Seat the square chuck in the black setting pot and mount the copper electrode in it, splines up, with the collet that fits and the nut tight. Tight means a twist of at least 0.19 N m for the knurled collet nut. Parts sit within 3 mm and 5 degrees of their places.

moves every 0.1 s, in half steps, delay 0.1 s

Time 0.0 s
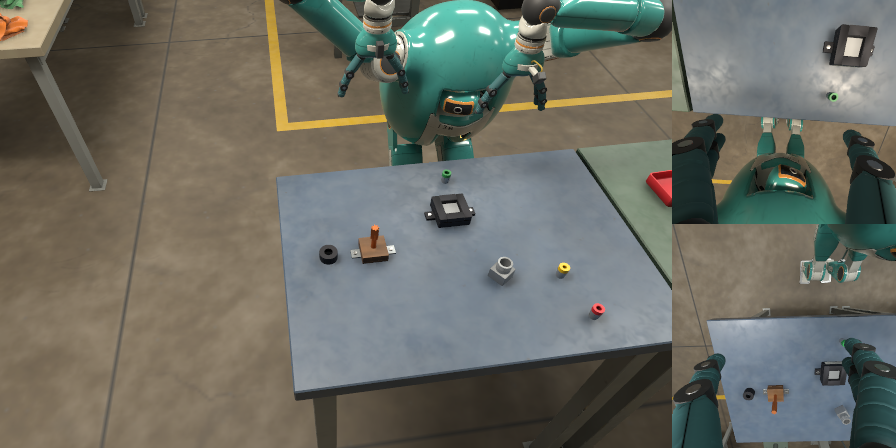C548 R521661501500600499599500516126t500425646i512574647m488574647e472624554 L603671497501600500401500484126t500575645i512426647m488426647e673628515

hold
B500499500
B500496500
B501493500
B502489500
B502485500
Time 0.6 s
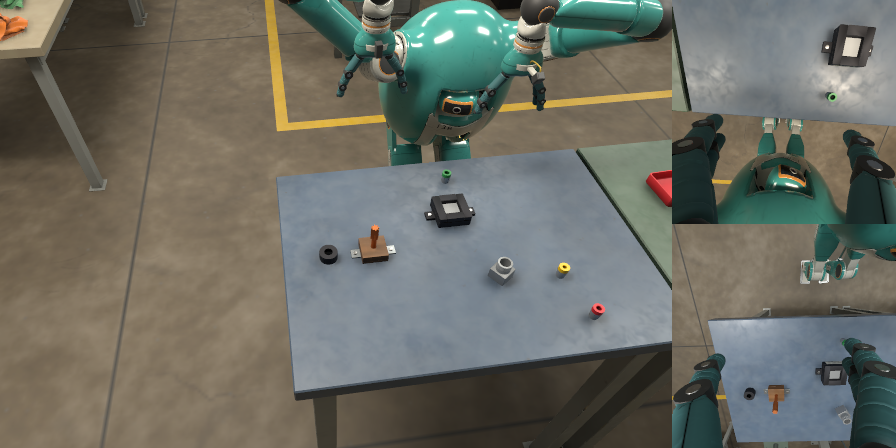C548 R519661501500600499599501516126t500425646i512574647m488574647e469624554 L601671497500600500401500484126t500575645i512426647m488426647e670628515

B502481500
B502478499
B503475499
B503472500
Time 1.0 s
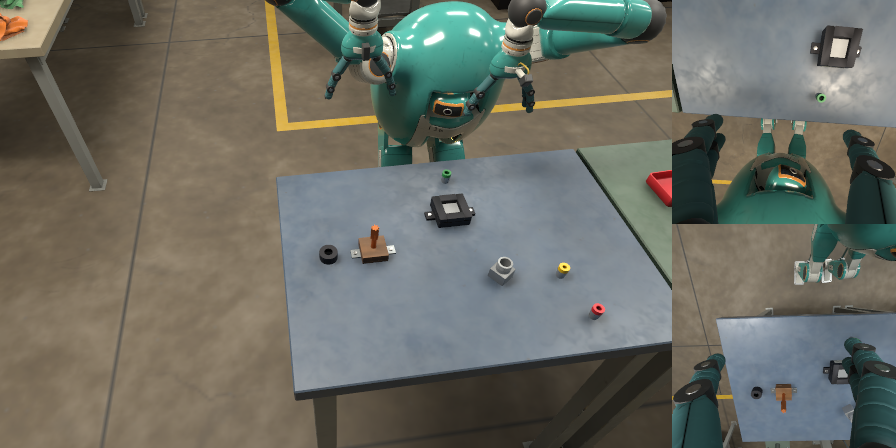C548 R510661499500600499599501516126t500425646i512574647m488574647e460624551 L592671495500600500401500484126t500575645i512426647m488426647e661628512

B503470500
B504468500
B504466499
B504464499
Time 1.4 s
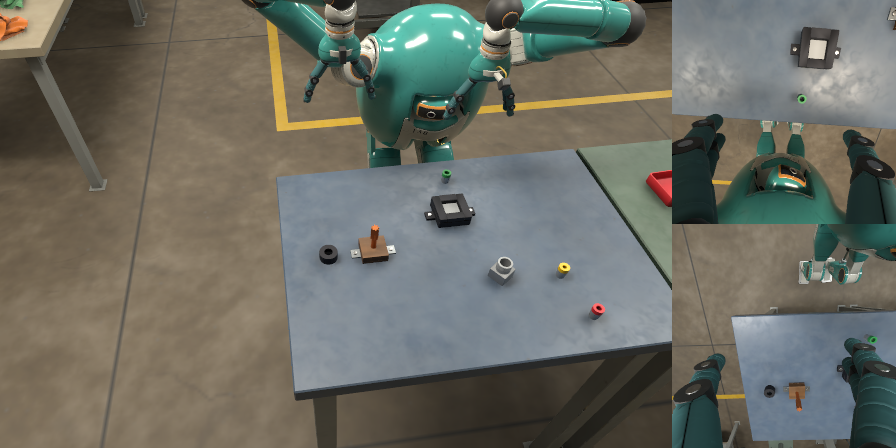C548 R497661495500600499599501516126t500425646i512574647m488574647e447624548 L579671491501600499401500484126t500575645i512426647m488426647e648628508

B504463499
B505462500
B505461500
B504461500
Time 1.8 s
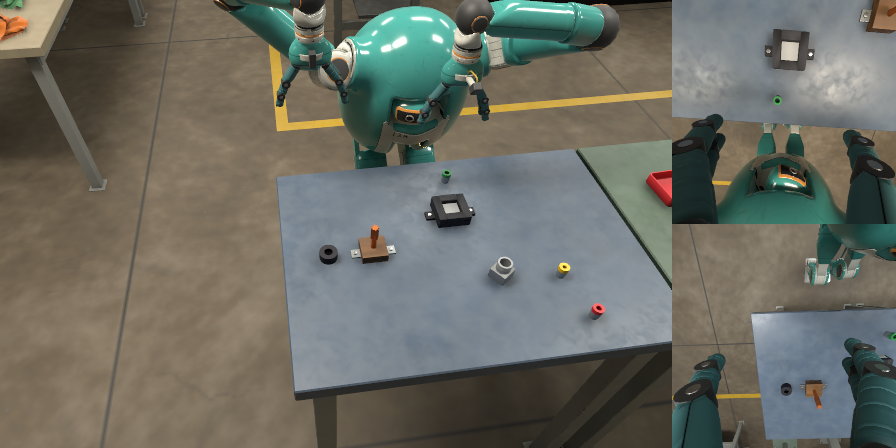C548 R481661491500600499599500516126t500425646i512574647m488574647e431624543 L563671487501600500401500484126t500575645i512426647m488426647e632628503

B504461499
B504461499
B504463499
B504464500
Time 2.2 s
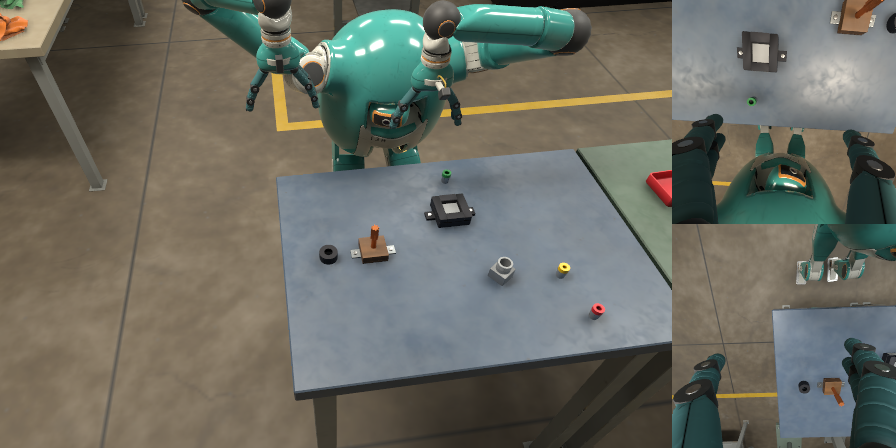C548 R465661487500600499599500516126t500425646i512574647m488574647e415624539 L547671482501600500401500485126t500575645i512426647m488426647e615628499

B504466500
B504468500
B504470499
B503472499
